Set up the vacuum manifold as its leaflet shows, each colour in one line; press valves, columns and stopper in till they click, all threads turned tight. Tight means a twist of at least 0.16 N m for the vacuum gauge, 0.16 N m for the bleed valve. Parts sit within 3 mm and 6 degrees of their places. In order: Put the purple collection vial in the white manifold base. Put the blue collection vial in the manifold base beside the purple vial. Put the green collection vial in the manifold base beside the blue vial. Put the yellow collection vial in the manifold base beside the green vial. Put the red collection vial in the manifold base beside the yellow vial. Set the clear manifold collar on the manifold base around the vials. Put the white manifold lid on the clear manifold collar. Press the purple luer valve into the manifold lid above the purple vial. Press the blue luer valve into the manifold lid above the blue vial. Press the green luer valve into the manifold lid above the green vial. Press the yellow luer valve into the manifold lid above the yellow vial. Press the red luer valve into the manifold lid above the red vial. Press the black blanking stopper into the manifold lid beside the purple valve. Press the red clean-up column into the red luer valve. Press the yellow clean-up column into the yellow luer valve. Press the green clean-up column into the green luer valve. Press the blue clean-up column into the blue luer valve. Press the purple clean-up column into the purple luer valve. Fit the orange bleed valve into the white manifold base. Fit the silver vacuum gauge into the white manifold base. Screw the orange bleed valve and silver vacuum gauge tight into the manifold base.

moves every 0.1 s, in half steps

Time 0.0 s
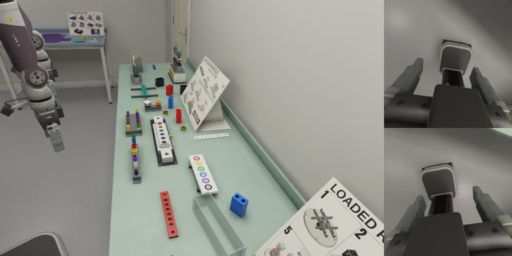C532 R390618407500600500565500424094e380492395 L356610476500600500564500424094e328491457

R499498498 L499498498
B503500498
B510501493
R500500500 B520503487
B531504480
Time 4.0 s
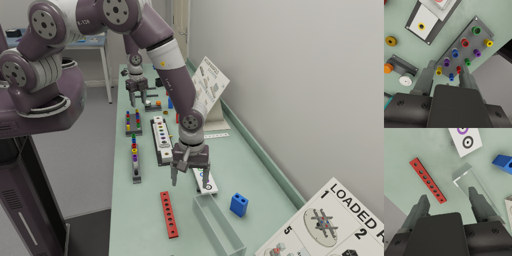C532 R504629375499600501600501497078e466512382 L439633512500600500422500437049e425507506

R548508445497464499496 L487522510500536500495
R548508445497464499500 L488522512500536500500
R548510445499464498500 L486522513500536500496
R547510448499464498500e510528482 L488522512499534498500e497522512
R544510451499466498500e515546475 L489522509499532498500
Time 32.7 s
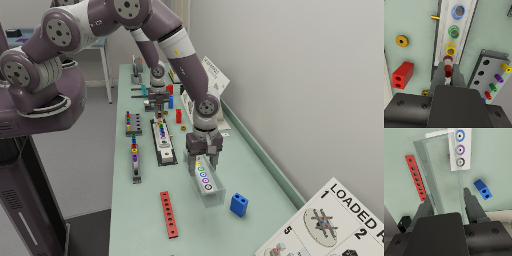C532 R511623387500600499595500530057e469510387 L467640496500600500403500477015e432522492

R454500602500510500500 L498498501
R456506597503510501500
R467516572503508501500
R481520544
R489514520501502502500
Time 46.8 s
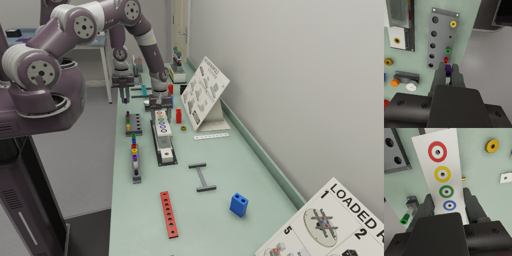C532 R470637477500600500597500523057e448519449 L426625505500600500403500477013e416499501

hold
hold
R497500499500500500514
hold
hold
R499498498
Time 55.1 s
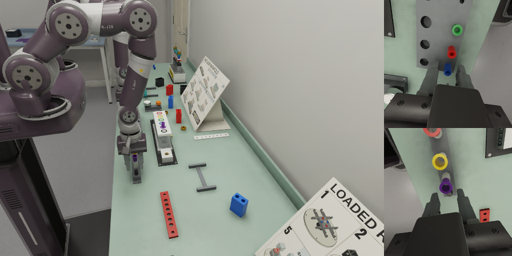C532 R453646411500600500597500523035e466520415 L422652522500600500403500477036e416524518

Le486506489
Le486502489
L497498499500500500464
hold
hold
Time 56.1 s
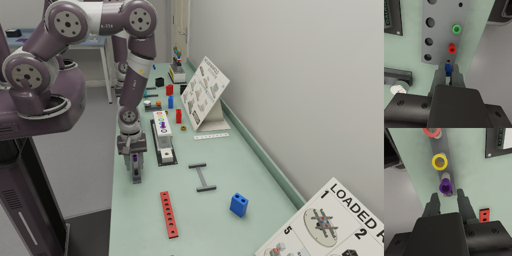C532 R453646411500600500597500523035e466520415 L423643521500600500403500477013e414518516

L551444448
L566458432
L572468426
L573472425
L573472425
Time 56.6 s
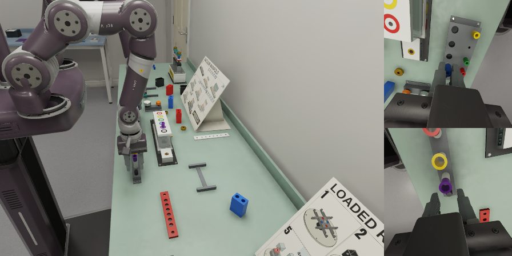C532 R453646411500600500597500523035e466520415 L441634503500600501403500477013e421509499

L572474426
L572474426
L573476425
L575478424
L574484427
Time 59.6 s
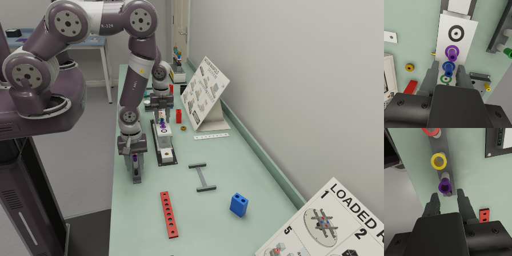C532 R453646411500600500597500523035e466520415 L473633473500600500403500477036e434518477

L496492500
L496468502
L490446507
L462464524
L432498544
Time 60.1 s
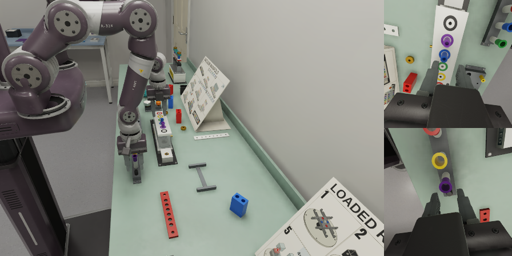C532 R453646411500600500597500523035e466520414 L468626477501600500403501477036e429511478

L419522554
L418530555
L418534555
L418534555
L417534553
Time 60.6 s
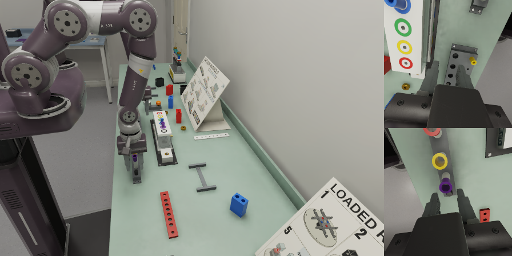C532 R453646411500600500597500523035e466520414 L446635492501600500403500477036e425510488

L419532553
Re502500499 L419534553e480524547
Re504500498 L424534550e473528547
L442528537
L464520523
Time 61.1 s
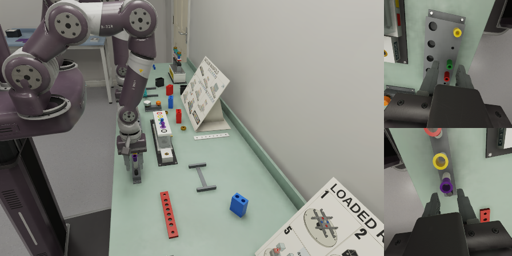C532 R453646411500600500597500523035e466520414 L427644503500600500403500477036e421516500

L483512512
hold
L500498500
hold
hold
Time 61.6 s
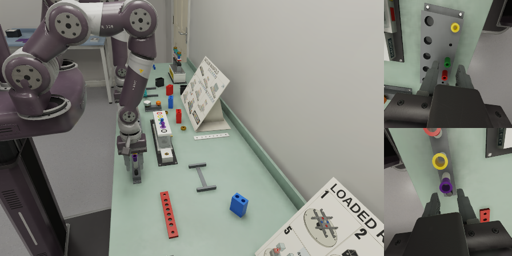C532 R453646411500600500597500523035e466520415 L426645505500600500403500477036e419518502

L500516500
L500532500e522530505
L500532500e525532506
L500526500
L499514498
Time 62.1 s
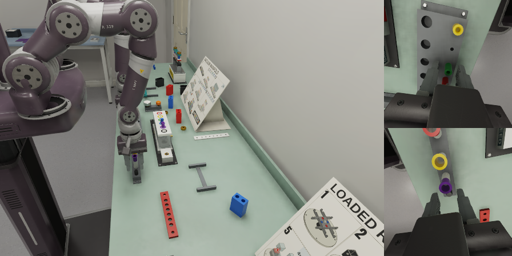C532 R453646411500600500597500523035e466521415 L426652505500600500403500477036e423524504

hold
hold
L500498500500500500464
L500500500
hold
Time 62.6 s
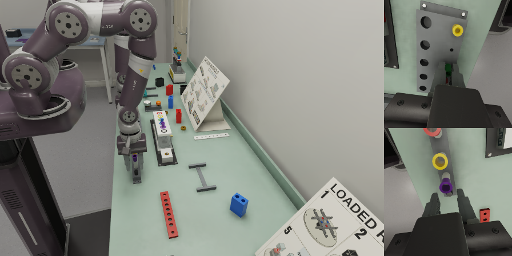C532 R453646411500600500597500523035e466521415 L426652505500600500403500477013e424525503

hold
L497494499
L499464498
L506434495
L533428481
L559438466
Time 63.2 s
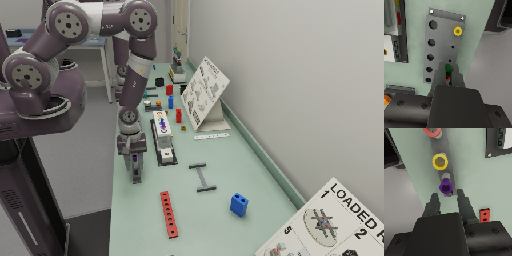C532 R453646411500600500597500523035e466521415 L429641503501600500403501477013e420514500

L561458465
L553474471
L544480476
L540482477
L548480471
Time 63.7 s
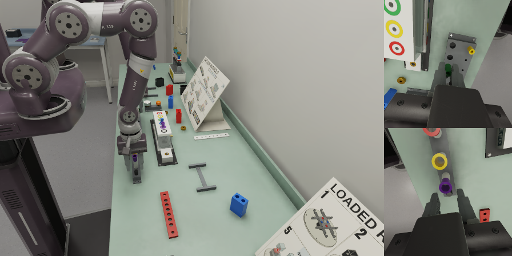C532 R453646411500600500597500523035e466521415 L444633495500600500403500477013e422509492

L569472459
L588468451
L593472449
L582484454
L561498465
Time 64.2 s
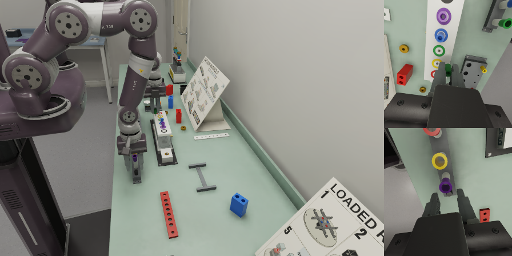C532 R453646411500600500597500523035e466521415 L466627483499600501403499477013e428511483

L536506482
L515504493
hold
hold
hold
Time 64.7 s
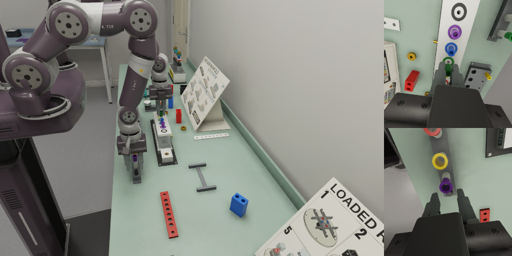C532 R453646411500600500597500523035e466521415 L471628481500600500403500477013e431513482

hold
L498510501
L498518501
L498512501
hold
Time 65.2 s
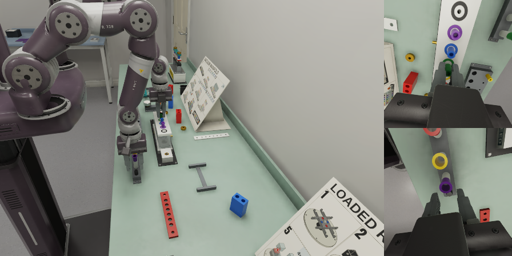C532 R453646411500600500597500523035e466520415 L471630481500600500403500477013e432515482

L498502501
hold
hold
L498512501
L498524501
L498530501
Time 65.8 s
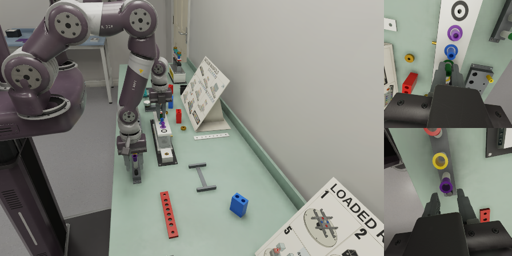C532 R453646411500600500597500523035e466521415 L471632481500600500403500477013e432517482

L498530501
L498528501
hold
hold
L498512501
L498502501500500500523
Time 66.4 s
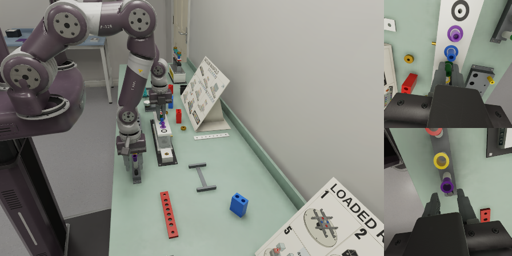C532 R453646411500600500597500523035e466521415 L471633481500600500403500477013e433518482

L498498501
hold
hold
L496492500
L496468500
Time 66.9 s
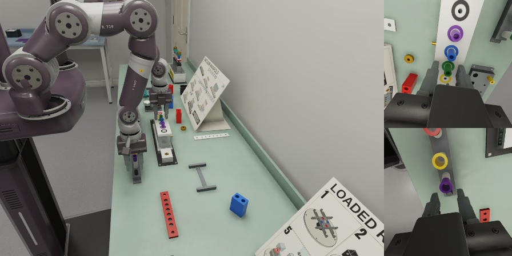C532 R453646411500600500597500523035e466520415 L471633481500600500403500477036e432517482

L490448502
L459464506
L426496512
L412520514
L410536515
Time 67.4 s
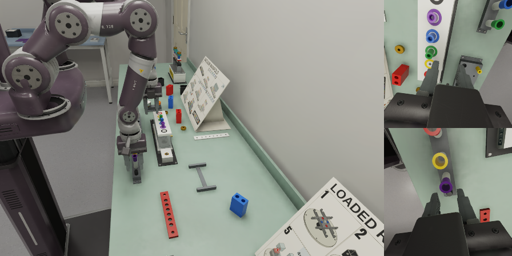C532 R453646411500600500597500523035e466520415 L458628483501600500403501477036e425509483

L412544514
L412548514
L416548514
Re502500499 L422544512e493532510
Re501500497 L440538508e486532508
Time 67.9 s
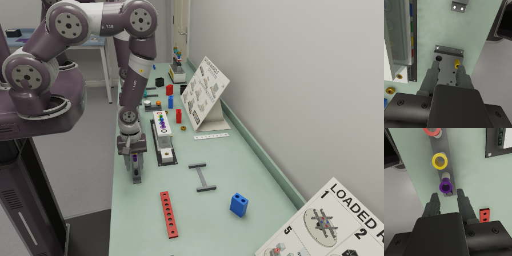C532 R453646411500600500597500523035e466520415 L435641486500600500403500477036e423515486

L461526507
L480514505
L494504501
hold
hold
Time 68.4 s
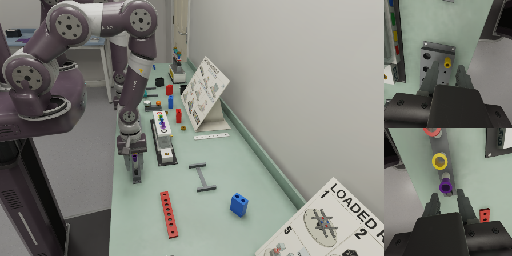C532 R453646411500600500597500523035e466521415 L430645487500600500403500477036e422518486

hold
hold
L500514500
L500530500
L498534501
L498526501
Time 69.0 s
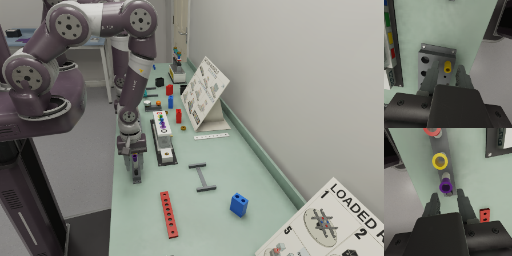C532 R453646411500600500597500523035e466521415 L430650487500600500403500477036e425523487

L497514499
hold
hold
L500498500500500500464
hold
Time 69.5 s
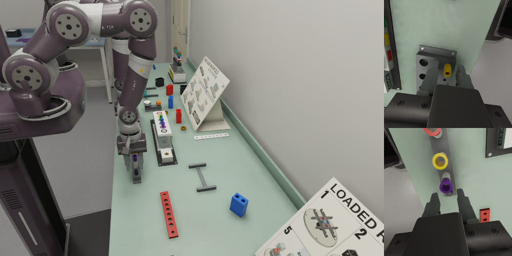C532 R453646411500600500597500523035e466521415 L430652487500600500403500477024e425525486

hold
hold
L497494499
L498472501
L503446501e470452501
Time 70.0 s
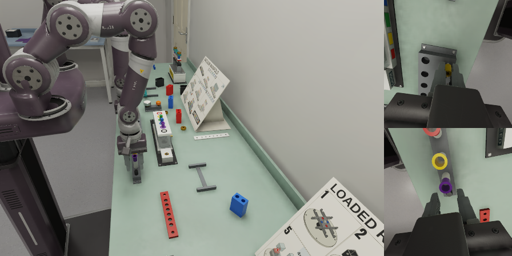C532 R453646411500600500597500523035e466521415 L430648487500600500403500477013e424522486

L524434500
L547434501
L570442503
L583452504
L587458502
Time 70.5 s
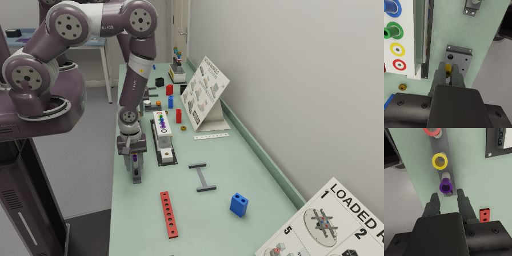C532 R453646411500600500597500523035e466521415 L447633488500600500403500477013e421511486

L587462502
L585468503
L580478503
L562492500
L539504500
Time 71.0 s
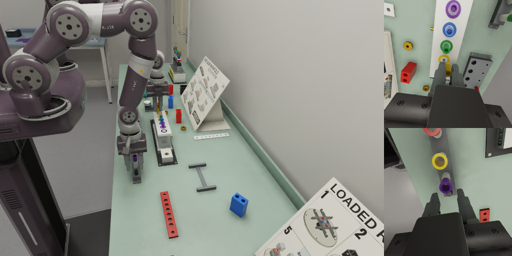C532 R453646411500600500597500523035e466521415 L468627488499600500403499477013e427512486

L518504501
L503500501
hold
hold
hold
hold
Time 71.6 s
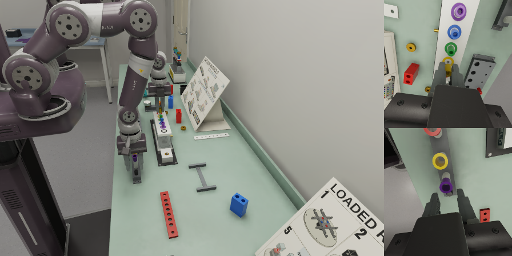C532 R453646411500600500597500523035e466521415 L469628489500600500403500477013e428514486

L498510501
L498518501
L497512499
L497502499
hold
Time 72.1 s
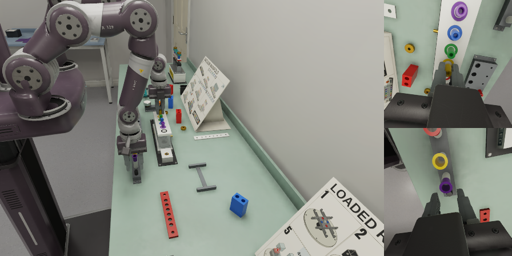C532 R453646411500600500597500523035e466521415 L469630489500600500403500477013e429516486

hold
L498512501
L498524501
L498530501
L498530501
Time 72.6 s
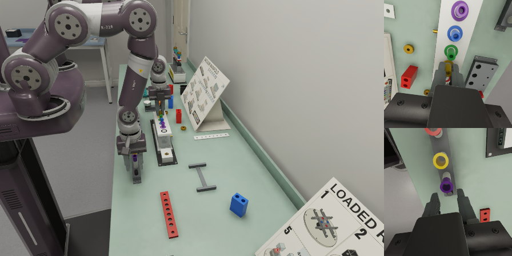C532 R453646411500600500597500523035e466521415 L469632489500600500403500477013e430517486

L498528501
hold
hold
L498510501
L498502501500500500523
L498498501
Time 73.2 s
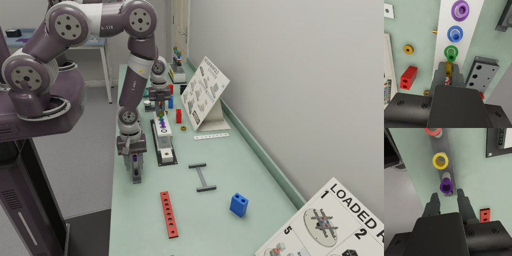C532 R453646411500600500597500523035e466521415 L469633489500600500403500477027e430518486

hold
L497496499500500500500
L496492500
L494464501
L484442507
